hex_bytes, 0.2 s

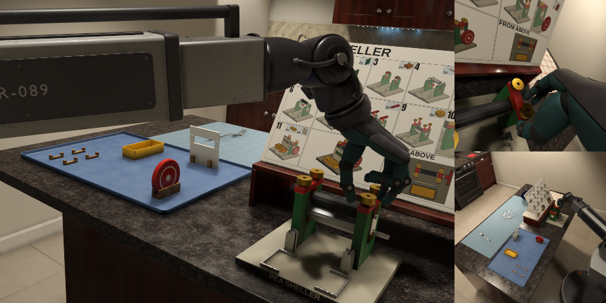R 240 238 608, 0 100 1, 100 0 9, 38, tips 15 21 122, 24 74 123, 6 74 123, -9 31 78, -18 32 70. Base. Camera 381, 2 29 96, 100 -7 0

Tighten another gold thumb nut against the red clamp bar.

8008008008008008009B67FF8138068007DA8007FF7DC7FD800800800800800800800800800
